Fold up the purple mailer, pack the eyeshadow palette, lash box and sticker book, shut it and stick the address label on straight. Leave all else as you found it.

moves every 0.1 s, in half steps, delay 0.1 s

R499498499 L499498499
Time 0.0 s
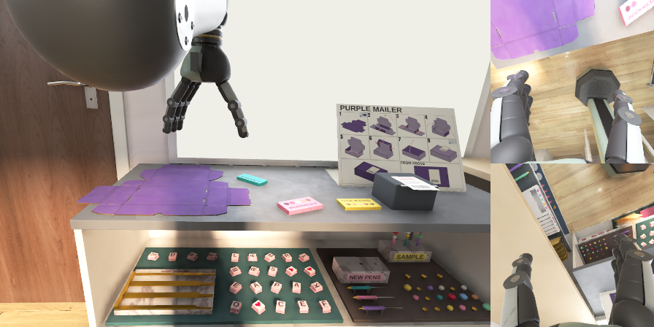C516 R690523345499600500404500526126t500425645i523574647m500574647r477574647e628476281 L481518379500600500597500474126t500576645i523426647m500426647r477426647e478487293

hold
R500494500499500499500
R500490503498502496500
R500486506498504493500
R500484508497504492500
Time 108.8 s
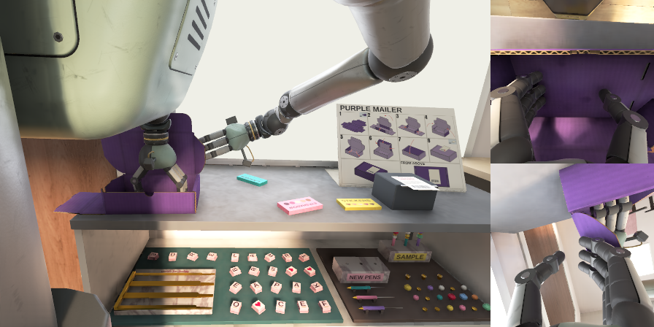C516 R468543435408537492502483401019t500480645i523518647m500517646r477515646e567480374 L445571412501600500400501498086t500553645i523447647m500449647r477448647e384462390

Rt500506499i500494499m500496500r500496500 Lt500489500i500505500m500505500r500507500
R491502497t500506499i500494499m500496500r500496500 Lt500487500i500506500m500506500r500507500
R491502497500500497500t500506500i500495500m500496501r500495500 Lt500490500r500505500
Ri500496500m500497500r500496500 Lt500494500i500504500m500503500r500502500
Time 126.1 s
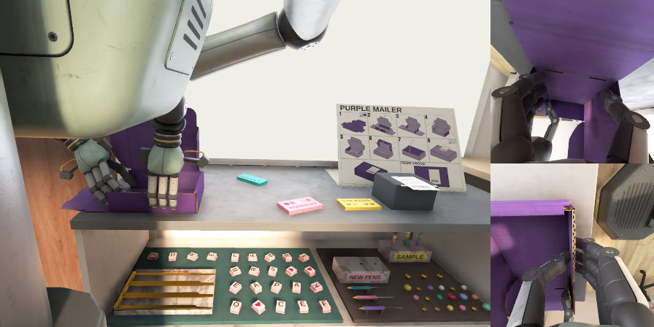C516 R453567396490599506509507401000t500491644i523507647m500506646r477505646e527466394 L422566412562579505491501600086t500556644i523451647m500452647r477447646e333465363

Lt500502500m500499499r500496500
L507502496t500496501i500501500m500500499r500501501
Lt500490501i500503500m500501500r500504501
L507500496501500501500t500487500i500505500m500503500r500506500
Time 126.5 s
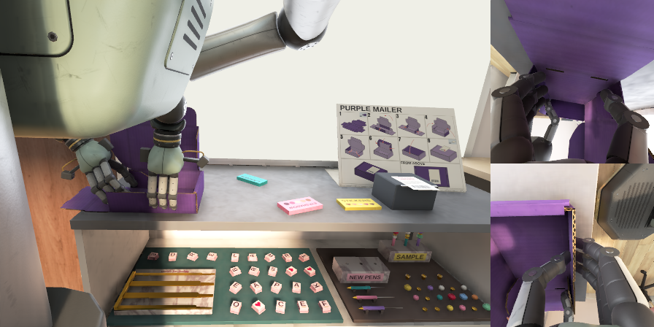C516 R453567396490599506509507401000t500491644i523507647m500506646r477505646e527466394 L422566412562579505492501600083t500554645i523452647m500454646r477448646e334465363

L504500496m500502500r500506500
R500496497 L503494497t500495500i500501500m500501500
L496472496t500501500i500498500m500499500r500501500
L490448496t500503500i500497500m500498500r500499500
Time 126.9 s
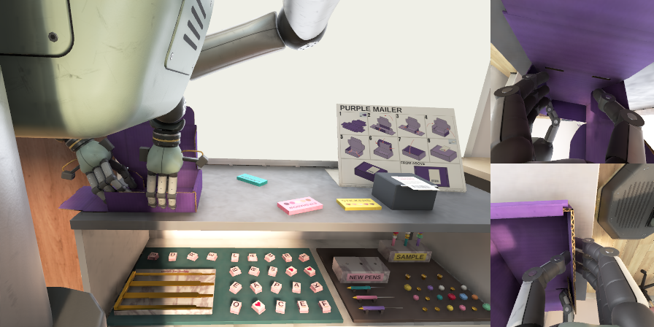C516 R452567396490599506509507401000t500491644i523506647m500506646r477505646e527466394 L422565412561579505492501600070t500543645i523456647m500456647r477454647e334465363

L486436495t500504500m500497500
L488438495t500504500i500498500m500497500r500498500
L494460497t500504500i500498500
Lm500498500
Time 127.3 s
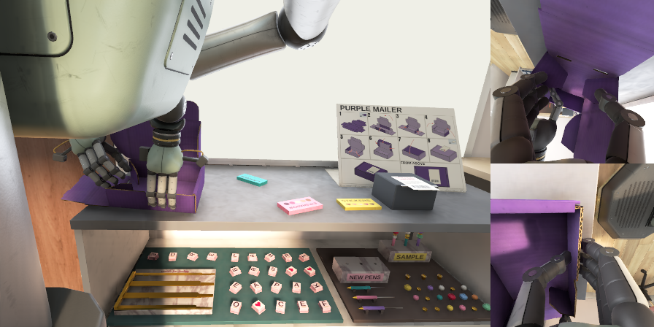C516 R452566396489599506509507401000t500492644i523507648m500506646r477504646e527466394 L419553411561579505491500600075t500546645i523453647m500453647r477453647e329459359

Lt500504500i500498500m500498500r500498500
R501500499 Lt500505500
Rt500521488i500481491 L498496493499496501500t500499500i500501500m500502500r500502500
L479490478485478505500t500494500i500505500m500506500r500506500
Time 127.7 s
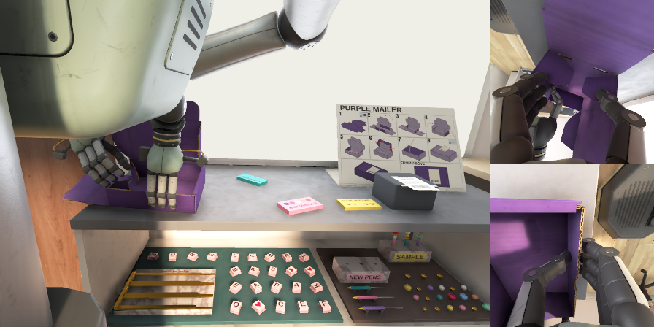C516 R452566396489599506509507401000t500492643i523508648m500506646r477504646e527466394 L419553411561579505491500600080t500549645i523453647m500452647r477452647e329459358

L458484463469458510500t500490500i500508500m500509500r500510500
L447482454464448513500t500490500i500511500m500511500r500511500e469482460
Rt500522488i500485492r500486493 L445482451462444514500t500492500i500511500m500511500r500512500e470482459
L446484452459442511500t500492500i500512500m500512500r500512500e475488460
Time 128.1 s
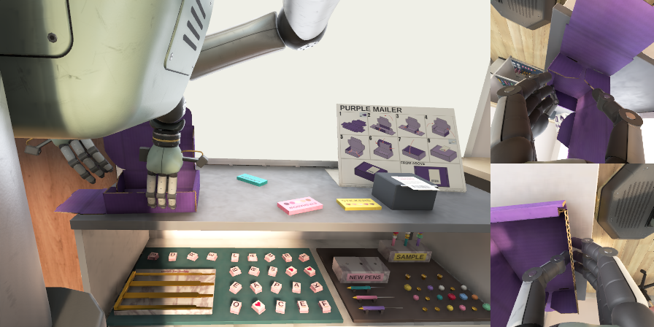C516 R452567396490599506509507401000t500491644i523505647m500506646r477506647e527466394 L410550403554584506460520590061t500540645i523462647m500462647r477462647e324456351

L450488456461442507500i500505500m500505500r500505500e479492461
L458498460461442504500t500495500i500505500m500505500r500505500
L463504463463438501500t500494500
L471508467466438498500t500490498i500506499m500506499r500505499
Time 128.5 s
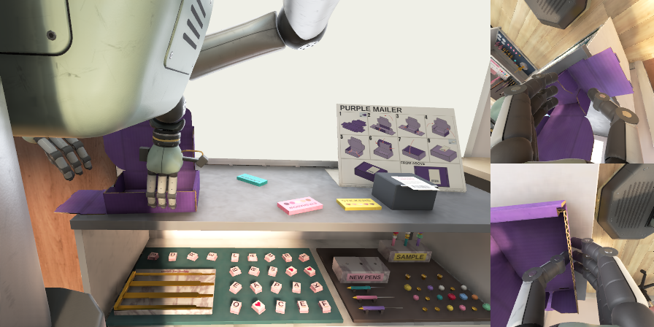C516 R452567396490599506509507401000t500491644i523505647m500506646r477506647e527466394 L399548394548588503426539555046t500534645i523470647m500470647r477471647e319455342

L475512468466438496500t500498500i500501500m500501500r500501500
L476514470467440494500t500499500
L478514471470442494500i500499500m500499500
L487508482481464496500
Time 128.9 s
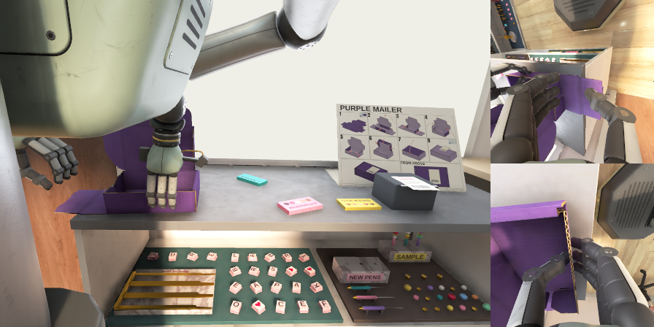C516 R452567396490599506509507401000t500491644i523505647m500506646r477506647e527466394 L393551388550587504413549505039t500529645i523472647m500472647r477473647e315458332

L497502492493486499500
hold
hold
R504492498499500507500 L504518498500502497500
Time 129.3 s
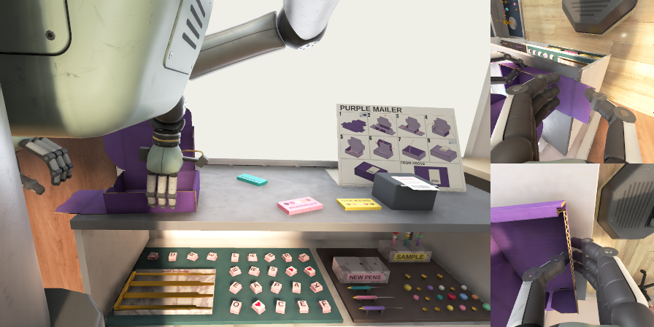C516 R452567396490599506509507401000t500491644i523505647m500506646r477506647e527466394 L392552387550586504414550492040t500529645i523472647m500472646r477473647e314459329

R507484498499500513500 L507538498501500493500
R510480498499500516500 L511556502501500490500
R508482500499500516500 L513560512502500489500e511520532
R504488498500500511500 L514540535503498491500e517508546
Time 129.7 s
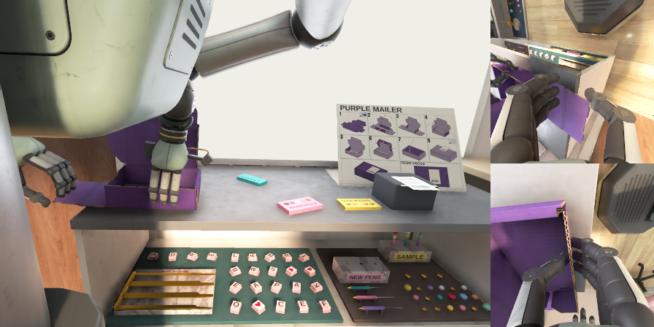C516 R453564396481598505508507401000t500491644i523505647m500506646r477506647e534465392 L393562387555583504417555492040t500529645i523472647m500472646r477473647e314462331

R501496499500500503500 L512514555e520506552
R499508499500500494500 L509500555e520502549
R497516497501500487500 L507498545500500500500
R494516497504500484500 L504496537501500499500
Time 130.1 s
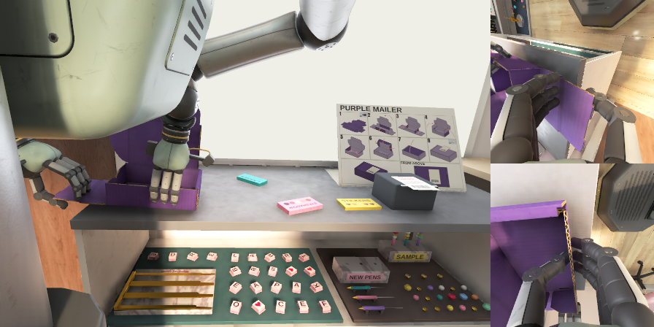C516 R453564396481598505508506401000t500491644i523505647m500506646r477506646e536466392 L396566398557582505418557492040t500529645i523472647m500472646r477473647e318464341

R494516497502500486500 L503494532501500496500
R497510497501500490500m500490496 L502486530501500493500
L507476528501500493500
L516460518501500490500
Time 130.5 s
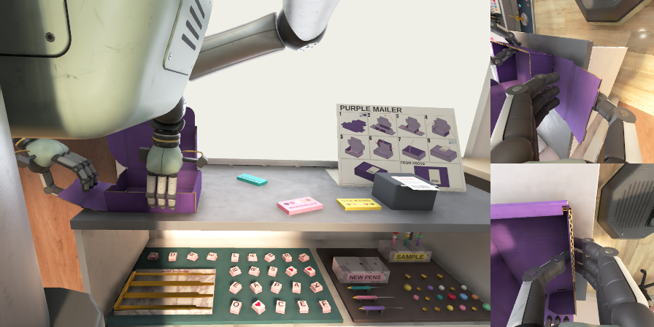C516 R452567396490599506509507401000t500491644i523506647m500506646r477505646e527466394 L396563406561579505421561493040t500530645i523472647m500472646r477473647e321464346

L526442508502500489500
L535438503501500487500
Ri500483491m500490495r500488494 L547440503501500487500
L558450502501500490500t500499499
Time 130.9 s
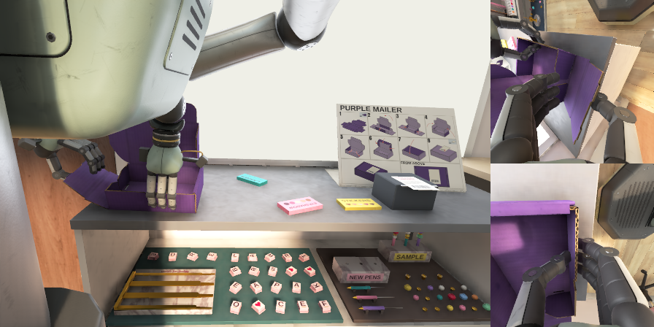C516 R452567396490599506508507401000t500491644i523507647m500506646r477505646e527466394 L402553407567574506426567493041t500531645i523472647m500472646r477473647e320462344

L567462505501500493500e512494525
L571476506t500498499e520496538
L572488505e524502542
L571504503e528510540
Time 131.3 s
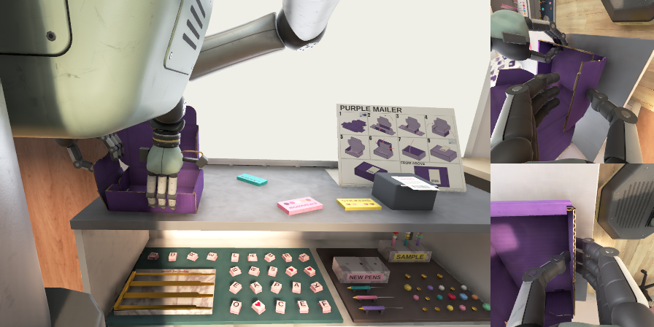C516 R452567396490599506508507401000t500491644i523506647m500506646r477505646e527466394 L416545409570571506429570493041t500531645i523472647m500472646r477473647e322461348

L562520504t500498500e530516541
L550528503t500497500e528518537
L540530499
L513508498
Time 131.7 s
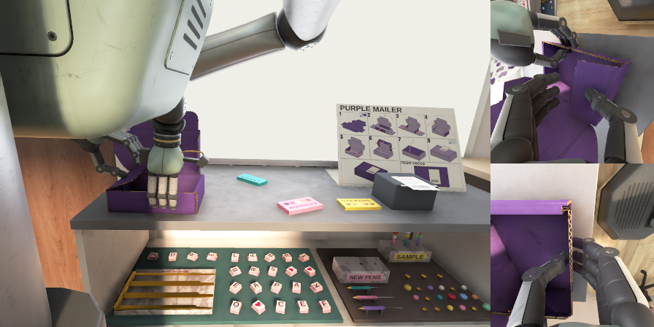C516 R453567396490599506508507401000t500491644i523507647m500506646r477504646e527466394 L429550410570571506429570493038t500528644i523472647m500472646r477473647e329464358

L484482496
L472466495t500501501
R500500497 L474466495t500502501
L486478498t500503501
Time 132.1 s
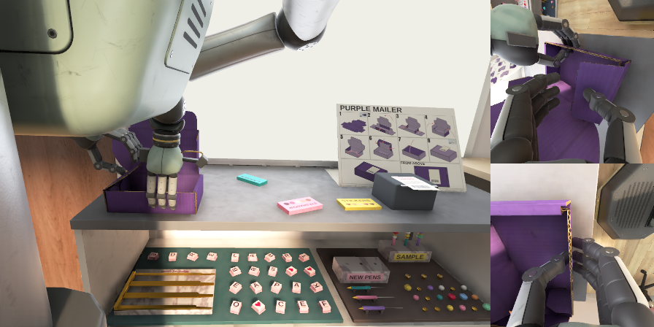C516 R452567396490599506509507401000t500491644i523507647m500506646r477504646e527466394 L424545409570571506429570493038t500528645i523472647m500472646r477473647e326462354

hold
Ri500482491r500489495 Lt500502500
hold
L500498497t500498500i500502500m500501500r500502500
L483490495500500497500t500495500i500505500m500505500r500505500
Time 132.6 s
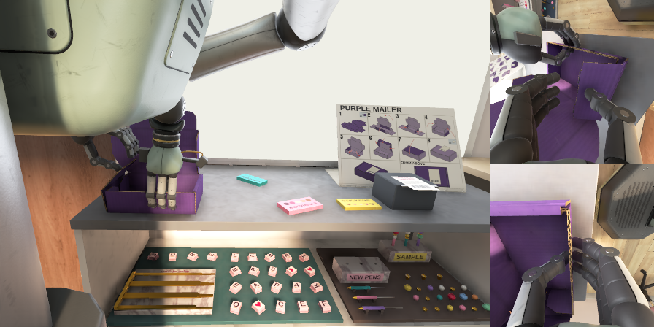C516 R452567396490599506509507401000t500491644i523506647m500506646r477504646e527466394 L424544409570571506429570493040t500529645i523472647m500472646r477473647e325461353

L462480494501500496500
L435476494503500491500t500495500i500505500m500505500r500505500
L416478496501500490500t500495500i500505500m500505500r500505500
L407498503500500489500t500499500i500501500m500499500r500501500
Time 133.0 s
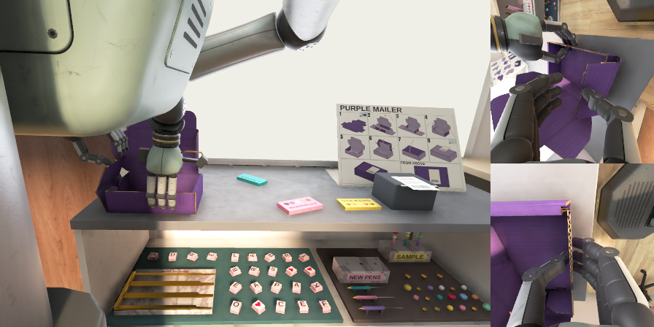C516 R452567396490599506509507401000t500491644i523506647m500506646r477505646e527466394 L415541409573568507432573494031t500525645i523477647m500477646r477477647e321461346

L410522512502500489500t500493498i500503499m500503499r500503499e488502475
L428550515504500490500t500486495i500507498m500507498r500507498e498516496
L457562517507500490500t500498500i500502500m500503500r500501500e506528514
L483564512507500490500t500498500i500501500r500501500
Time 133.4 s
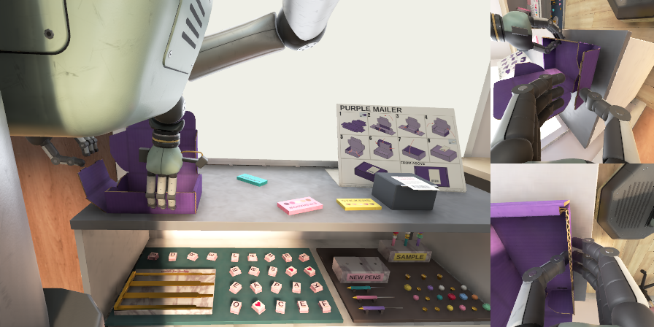C516 R452567396490599506509507401000t500491644i523506647m500506646r477505646e527466394 L397545411578562508438578495020t500518643i523481646m500481646r477482646e317462339

L500550508507500493500t500505502i500498501r500498501
L506526503m500499501
L503508500503500500500
Lt500502501
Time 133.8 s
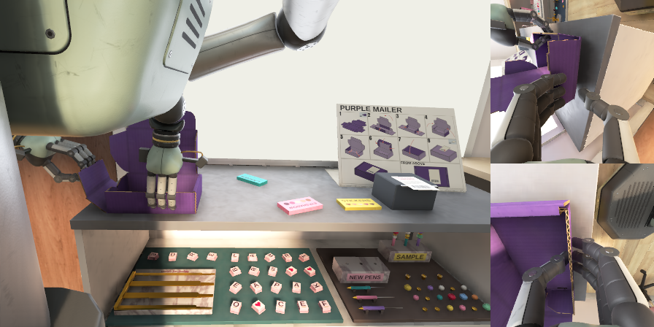C516 R452567396490599506509507401000t500491644i523506647m500506646r477505646e527466394 L395556413582557510443582498020t500519644i523482646m500481646r477482646e319468342

hold
L507498498
L527504503
L550510505
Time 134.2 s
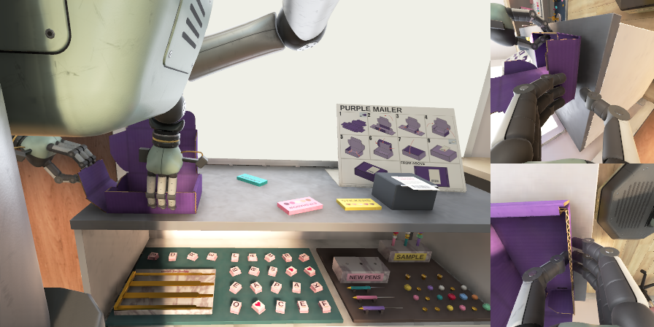C516 R452567396490599506509507401000t500491644i523506647m500506646r477505646e527466394 L395556413581557510443582499022t500520645i523482646m500481647r477482646e319468342

L565510506
L568506506500500497500
L561502505501500487500
L550502503502500480500
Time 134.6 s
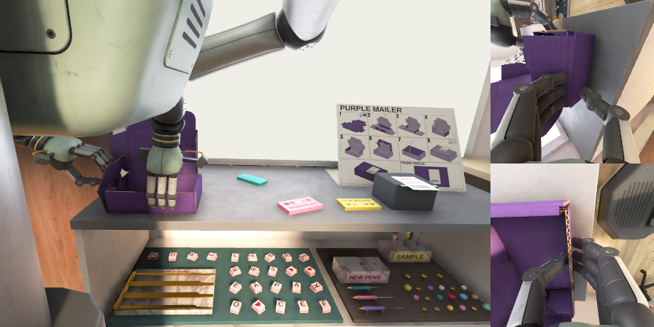C516 R452567396490599506509507401000t500491644i523506647m500506646r477505646e527466394 L410558415584554510446584499022t500521645i523482646m500481647r477482646e324472349

L528508502501500482500
L511516500500500489500i500498501
L504520498500500494500
L503518500
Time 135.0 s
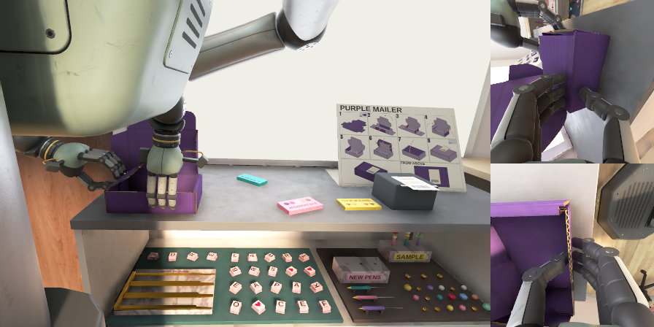C516 R452567396490599506509507401000t500491644i523506647m500506646r477505646e527466394 L413561416589545509455589499022t500521645i523479647m500481647r477482646e326478350

Rt500523487i500482490m500491496r500489495 L503516500
L501514499i500502500e508500512
L504508498499498510500i500503500m500503499e505490513
L506504497496498519500i500505499
